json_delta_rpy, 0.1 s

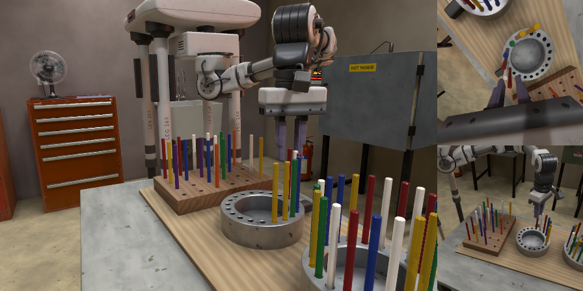R 781 -121 145, 0 0 -100, -32 -95 0, 22. Base. Camera 1190 -480 289, -86 45 -23, 46 89 -2

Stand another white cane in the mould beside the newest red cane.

{"arm": {"position": {"x": -0.9, "y": 0.1, "z": 16.0}}}
